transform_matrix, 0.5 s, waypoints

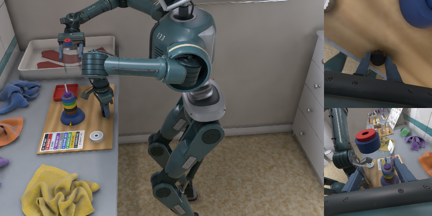R 497 -71 263, 0 94 -34, 100 0 0, 70. L 374 23 28, -1 0 -100, 42 -91 -1, 34. Base. Camera 212 1245 1003, -6 -78 -62, -100 9 -2
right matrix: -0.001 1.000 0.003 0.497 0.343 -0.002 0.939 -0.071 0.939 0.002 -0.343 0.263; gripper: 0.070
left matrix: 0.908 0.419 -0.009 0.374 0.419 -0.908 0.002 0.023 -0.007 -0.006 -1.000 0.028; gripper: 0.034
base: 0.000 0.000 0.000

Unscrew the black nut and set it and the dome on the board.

right matrix: -0.001 1.000 0.000 0.429 0.343 0.001 0.939 -0.103 0.939 0.000 -0.343 0.182; gripper: 0.063
left matrix: 0.911 0.411 -0.009 0.374 0.412 -0.911 0.002 0.023 -0.007 -0.006 -1.000 0.026; gripper: 0.052
